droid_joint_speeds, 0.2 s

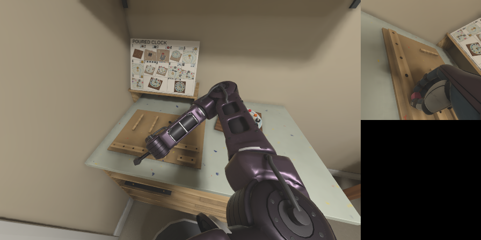R joints 93 42 -119 131 31 -78 109, 449 -112 38, 7 -1 -100, 99 -10 7, 9, tips 13 28 105, 20 50 105, 5 50 105, -8 34 49, -18 34 44. Torso joints 604. Base. Head -34 44. Camera 119 -48 530, 60 -40 -69, -56 -83 0

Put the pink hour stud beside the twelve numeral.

[0.24, -0.04, -0.15, 0.06, 0.11, 0.05, 0.10, 1.00, 0.000, 0.000, 0.000, 0.000, 0.000, 0.000, 0.000, 0.000, 0.000, 0.000, 0.000, 0.000, 0.000, 0.000, 0.000, 0.012, 0.000, 0.000, 0.00, 0.00, 0.00]
